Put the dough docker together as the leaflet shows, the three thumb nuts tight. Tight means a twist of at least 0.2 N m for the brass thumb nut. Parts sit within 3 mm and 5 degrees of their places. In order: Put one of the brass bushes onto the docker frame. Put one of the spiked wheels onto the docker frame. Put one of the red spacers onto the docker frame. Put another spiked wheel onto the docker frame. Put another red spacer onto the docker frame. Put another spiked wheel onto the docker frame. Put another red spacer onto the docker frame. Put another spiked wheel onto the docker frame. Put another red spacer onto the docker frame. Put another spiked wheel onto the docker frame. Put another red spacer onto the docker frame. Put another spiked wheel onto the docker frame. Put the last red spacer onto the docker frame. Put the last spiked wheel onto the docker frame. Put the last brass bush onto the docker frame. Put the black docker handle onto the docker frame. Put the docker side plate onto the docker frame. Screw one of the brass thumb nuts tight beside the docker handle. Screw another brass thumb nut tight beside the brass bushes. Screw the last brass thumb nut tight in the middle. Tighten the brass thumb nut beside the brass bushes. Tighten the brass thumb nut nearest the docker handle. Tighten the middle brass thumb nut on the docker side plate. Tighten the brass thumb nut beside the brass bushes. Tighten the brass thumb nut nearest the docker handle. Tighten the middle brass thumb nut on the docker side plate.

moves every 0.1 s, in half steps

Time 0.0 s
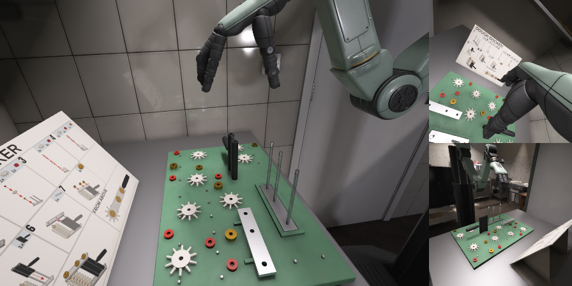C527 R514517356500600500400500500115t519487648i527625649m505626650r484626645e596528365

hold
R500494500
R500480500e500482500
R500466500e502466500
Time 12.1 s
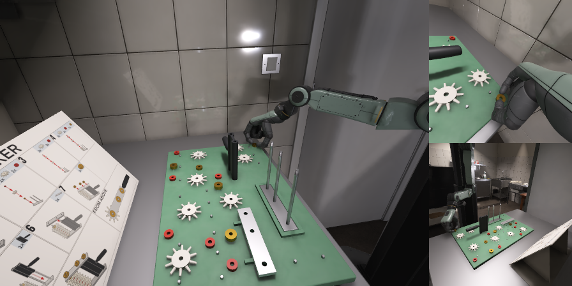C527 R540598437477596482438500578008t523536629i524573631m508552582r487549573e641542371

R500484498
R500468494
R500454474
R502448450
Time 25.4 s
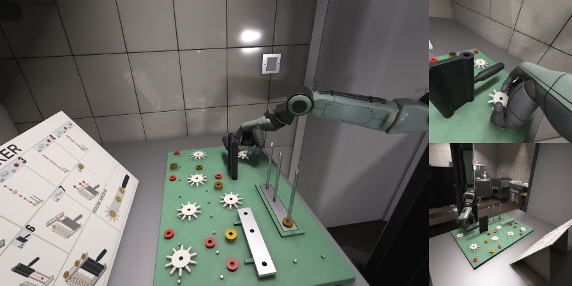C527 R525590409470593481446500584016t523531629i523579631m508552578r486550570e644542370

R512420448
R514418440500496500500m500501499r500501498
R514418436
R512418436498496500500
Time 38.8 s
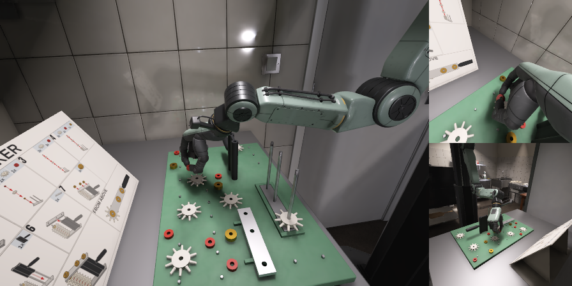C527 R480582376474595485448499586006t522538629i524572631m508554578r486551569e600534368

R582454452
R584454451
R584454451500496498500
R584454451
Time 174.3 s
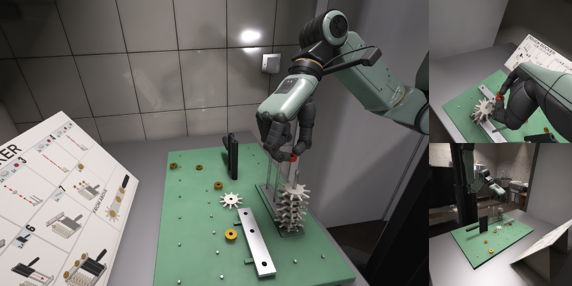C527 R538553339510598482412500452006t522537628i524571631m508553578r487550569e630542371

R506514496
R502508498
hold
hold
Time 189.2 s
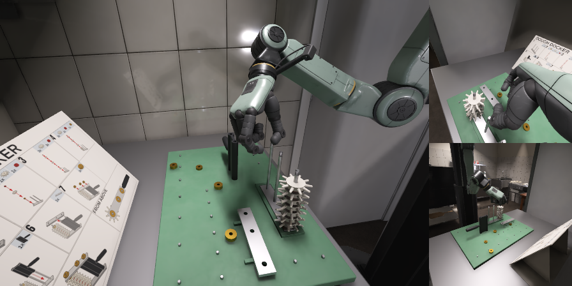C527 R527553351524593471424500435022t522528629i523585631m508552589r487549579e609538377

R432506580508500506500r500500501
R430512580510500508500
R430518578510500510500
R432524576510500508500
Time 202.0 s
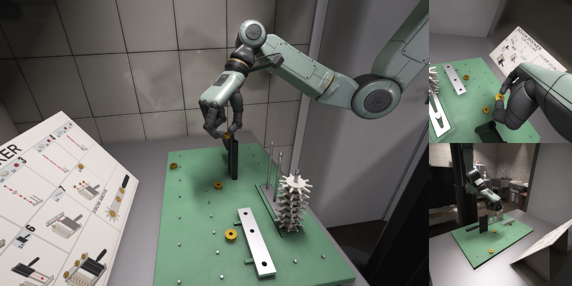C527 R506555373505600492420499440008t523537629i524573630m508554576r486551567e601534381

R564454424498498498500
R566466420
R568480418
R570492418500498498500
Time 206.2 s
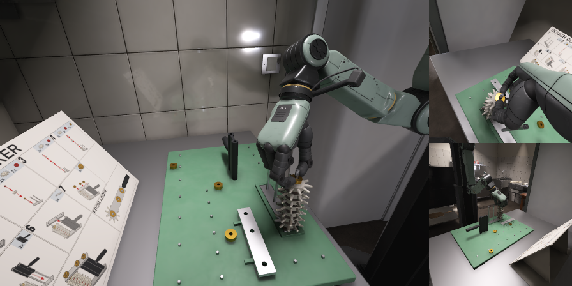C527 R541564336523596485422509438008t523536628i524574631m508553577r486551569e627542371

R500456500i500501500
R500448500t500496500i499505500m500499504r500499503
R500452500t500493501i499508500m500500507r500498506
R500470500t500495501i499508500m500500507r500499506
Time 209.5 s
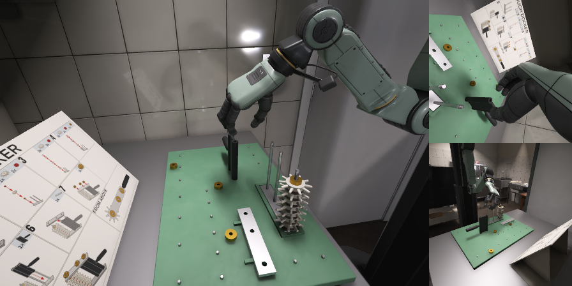C527 R519549377494589546403507475042t520525649i530587650m508586650r487549579e623541370

R474520548526512514500t500507499i500497499m500497499r500500498
R478528542522510512500t500502500i500499500m500499500r500500501
R486532526516506508500
R494532512510504504500m500501500
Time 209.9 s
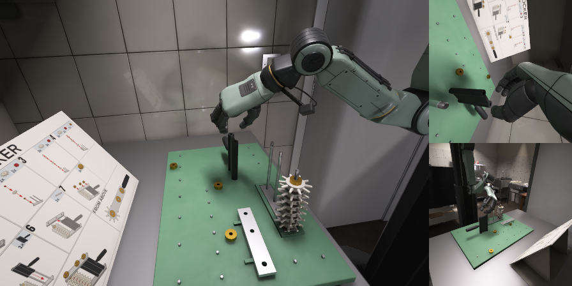C527 R513554388491578562401501485036t520529649i530584650m508584650r487549580e626541370

R498522502m500501500
hold
hold
hold
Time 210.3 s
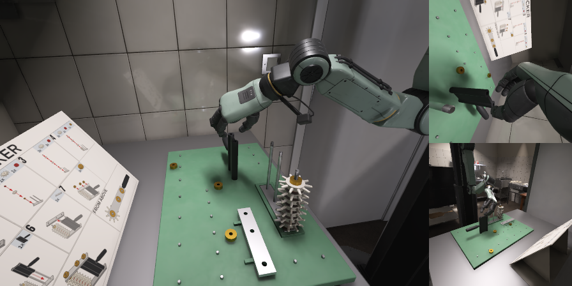C527 R513557388491577564401501486037t520528649i530584650m508585650r487549580e627542370

R500512502500500502500t500504500i500496500m500497500
R500524502t500506500i500495500m500495500
R500534502i500495500m500495500
R500536500t500501500i500499500m499500500
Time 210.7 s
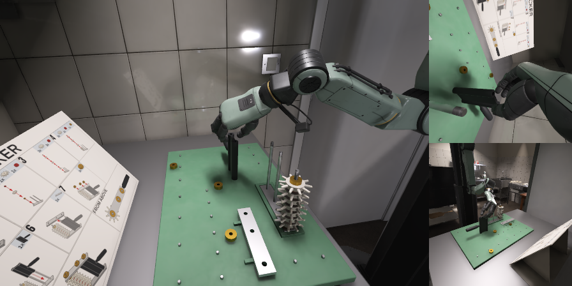C527 R513563389491576564401500486027t520533649i530579650m508580650r487549580e629542371

R500534500t500504499i500497500m500498500r500500498
R500526500t500501500i500498500r500499500
R500518500t500502500m500499500
R500510500t500505499i500497499m500498499r500500498
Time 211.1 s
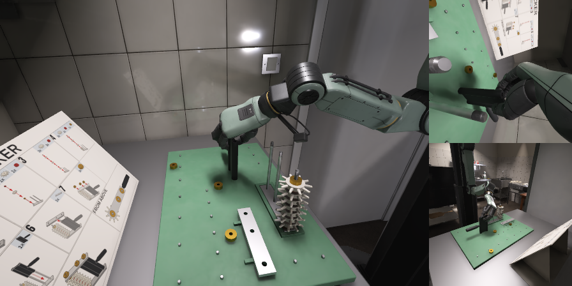C527 R513568389491576564401500486024t520535649i530577650m508579650r487548580e630542371

Rt500499500i501500500m500499500r500501500
Rt500498500
hold
Ri500501500
Rt500501500i500498500m500499500
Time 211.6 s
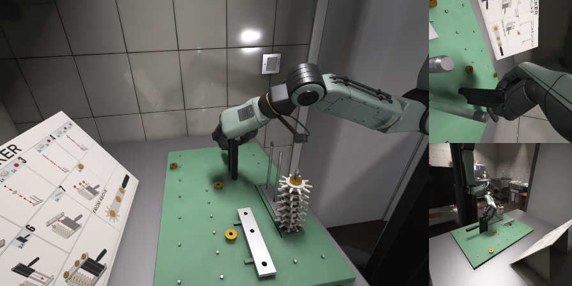C527 R513568389491576564401500486024t520534648i531577650m508578650r487549580e631542371

Rt500504500i500495500m500495500
hold
Rt500504500i500494500m500495500
Rt500504500i500494500m500495500
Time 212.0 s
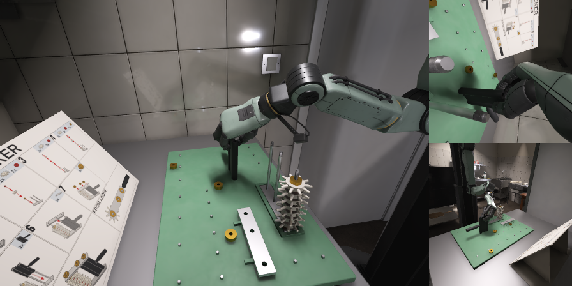C527 R513568389490576564401500486013t520539649i531571650m508572650r487549580e631542371

Ri500494500m500495500
Rt500504500i499494500m500495500
Rt499504500i499494500m500495500
Rt499499500i500499499m500495500
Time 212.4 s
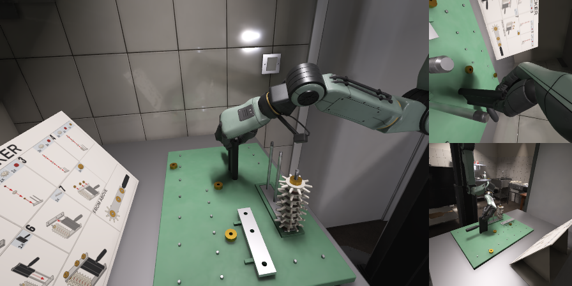C527 R513568389490576564401500486005t519541649i531565651m508566650r487549580e631542371

Rt500501500i500497499m500499500
Rt501509497i499495498m500498498r500500499
Rt502516495i498492498m499496497r500500496
Rt502519493i498490496m499493496
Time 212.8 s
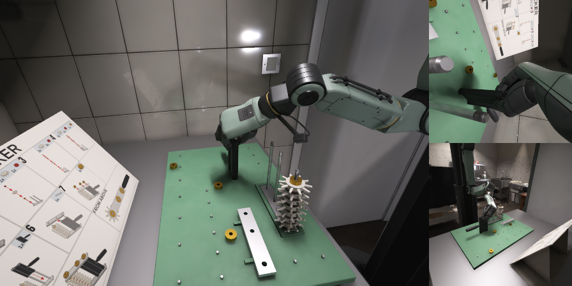C527 R513568389490577564401500486003t520543648i531565651m508566649r487549577e631542371

Rt502517494r500500496
Rr500500497
Rr500500497
Rr500501497
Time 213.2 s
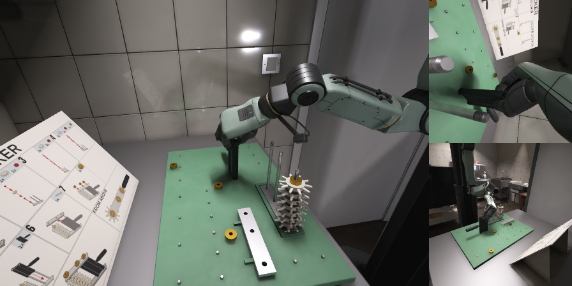C527 R513568389490577564401500486003t520543648i532564650m508565649r487549573e631542371

R502496500
R502482500r500501497
R502464498
R506444488r500501497
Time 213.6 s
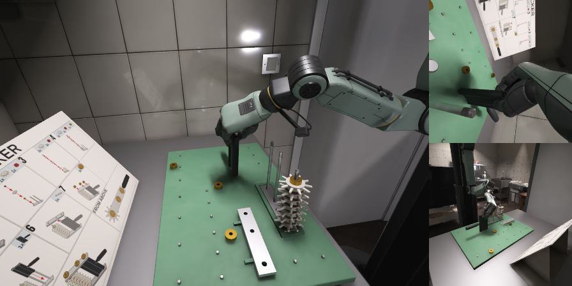C527 R513563388490577564401499486003t520543648i532564650m508565649r487550570e630542371

R514430476
R526422460
R534420448
R538418440
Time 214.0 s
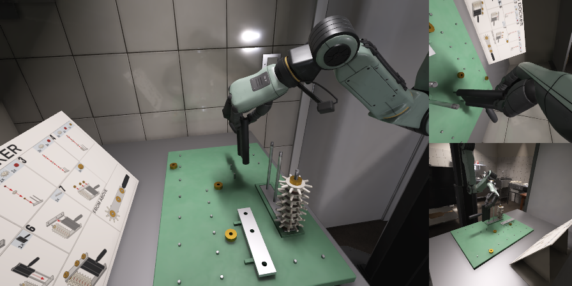C527 R519546379490577564401499485003t520543648i532564650m508566649r486551568e628542369

R538420438
R540424438
R538428440
R534438446500502498500
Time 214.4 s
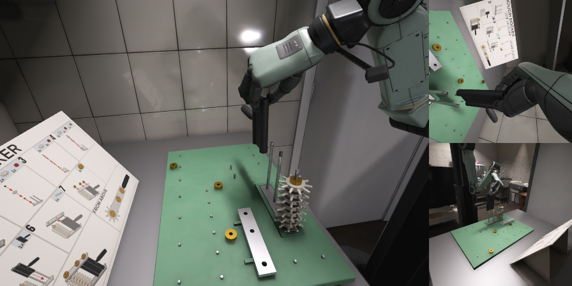C527 R527532367490576564401499485003t520543648i532564650m508566649r487551568e622541365

R530450452
R522472466
R512490480
R508498490
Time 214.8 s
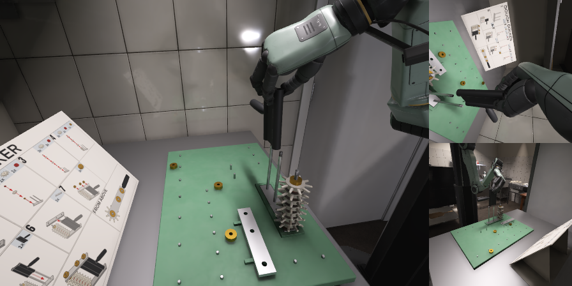C527 R532525359490577564401500486003t520543648i532564650m508566649r486551568e619540360

R504500494
hold
hold
hold
R506500500500500502500
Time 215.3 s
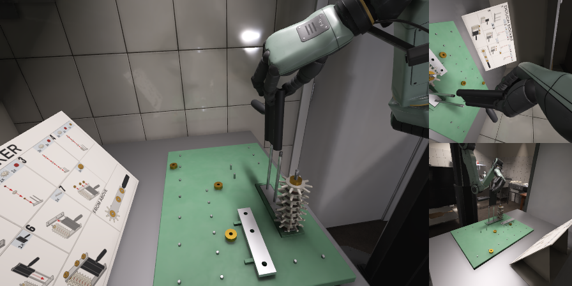C527 R532525359491577564401500486003t520543648i532564650m508566649r487551568e619540360

R514502502502502504500
R518504502502502506500
R518504502502502506500
R514504502502500506500
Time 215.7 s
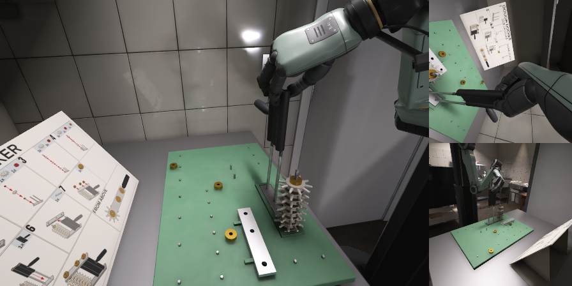C527 R536526359489576564401496487003t520543648i532564650m508566649r486551568e624541362

R510504500
R506502500
R502500500500502500500
R500500500
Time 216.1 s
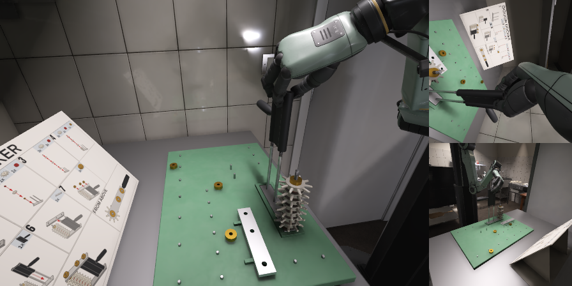C527 R537526359487575565401494487003t520543648i532564650m508566649r486551568e626541363

hold
Ri497490496r500501499
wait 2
R500504500
R500508500
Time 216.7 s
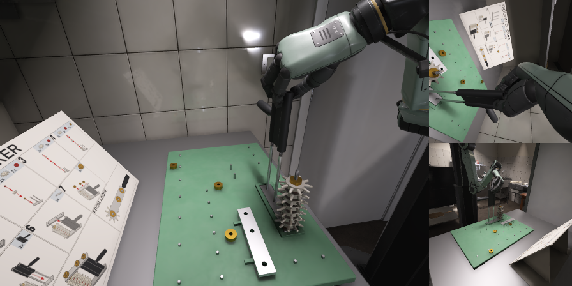C527 R537527359488575565401494488003t519543648i531564650m508566649r486552567e626541363

R502508500
R502508500
R500510500
R500510500500498502500
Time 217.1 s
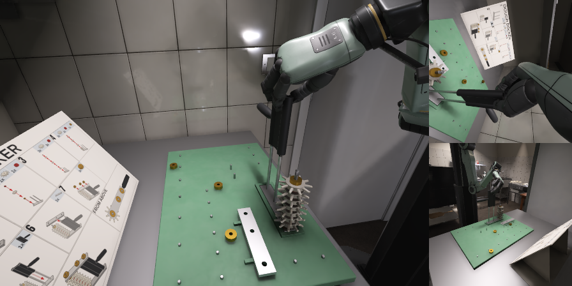C527 R537529359488575565401495487003t519543648i531564650m508566649r486552567e628541364

R500508500
R500508502
R500510502
R500508500
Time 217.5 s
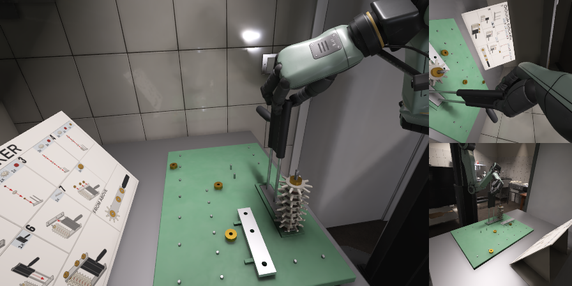C527 R537531360487575565401494487003t519543648i531564650m508566649r486552567e630542366

R500504500
Rt503517494
hold
hold
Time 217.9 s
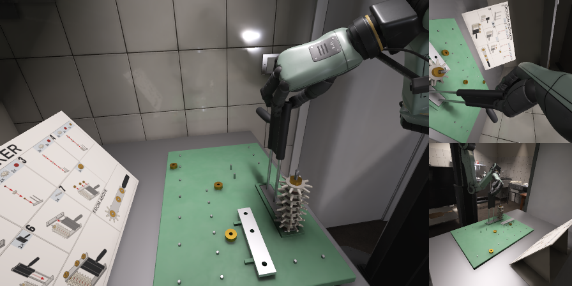C527 R537532360486575565401494487003t519543648i531564650m508566649r486552567e630542366

R500520500
R500544500
R500564500502500500500
R500576500
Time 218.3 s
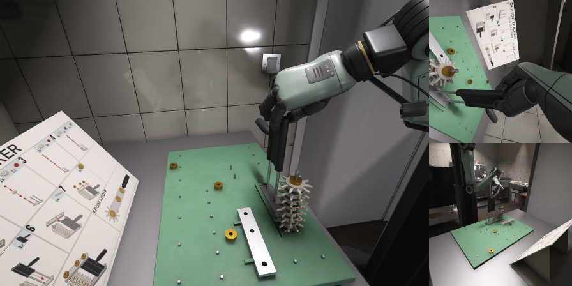C527 R537543360487575565401494487003t519543648i531564650m508566650r486552567e635542369

R502584500
R502584500
R500576500
R500568500
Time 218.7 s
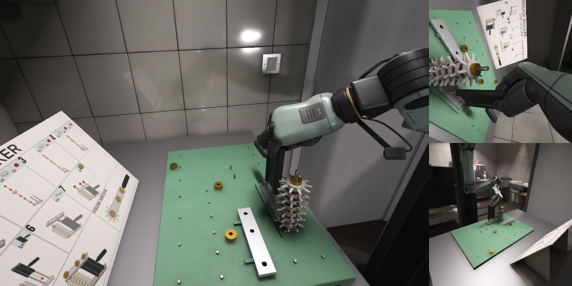C527 R537560360487574565401494487003t519543648i531564650m508566650r486552567e642542374

R500552500
R500534500
R500516500
hold
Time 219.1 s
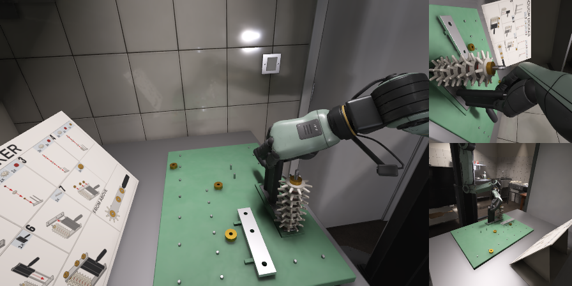C527 R537566360486574565401493487002t519543648i531564650m508566649r486552567e644542375

hold
Rt503513496i498492497m500494497
R500500500t501504499i499497499m500498499
Rt500499500i500501500m500501500
R500496500
R500482500i500501500m500501500
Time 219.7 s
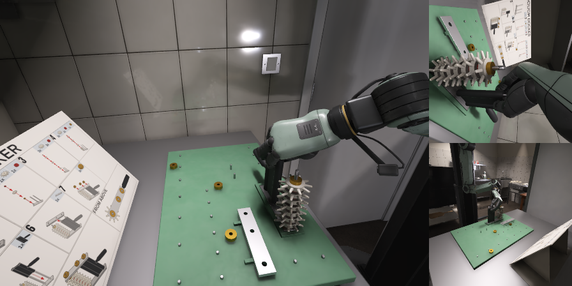C527 R537566359486575565401494487006t519541648i531566650m508567650r486552567e644542375

R500466500t500500499i500501500m500501500
R500452500t500498500i500503500m500503500
R500446500t500493500i500509500m500508500r500498503
R500452500t500490501i500513500m500511500r500497507
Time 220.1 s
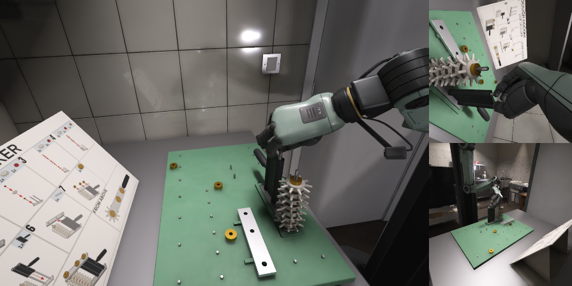C527 R537557359486575565401493487012t519539648i531569650m508571650r487551568e642542374

R500464500t500489500i500513500m500512500r500497509
R500480500r500499507
Rt500497500r500500505
Rt501501500r500500503
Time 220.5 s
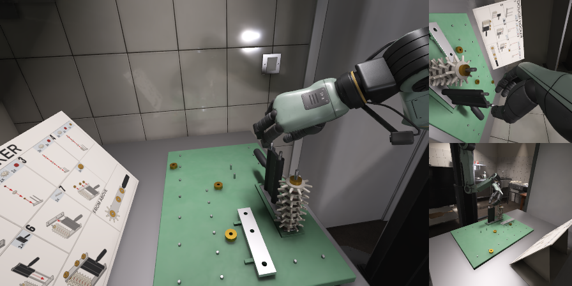C527 R537552359486575565401494487034t519529648i531582650m508582650r487549577e640542373

hold
Rr500500501
Rt500496501i499507501m500496498
Rt499483503i496521503m499480484
Rt500468502i494533501m499472464
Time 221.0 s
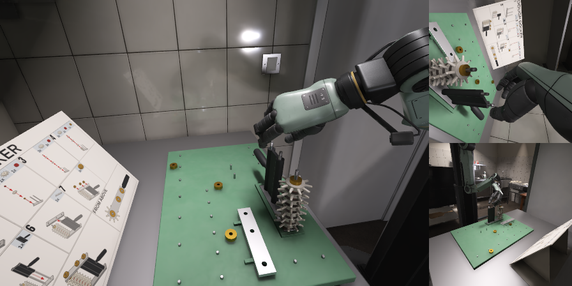C527 R537552359486575565401494487045t519519651i529598653m507568639r487549579e640542373

Rt500464498i490533497m500476453
Rt501475496i493521495m501492463
Ri495509497m501498482
Rm500499493
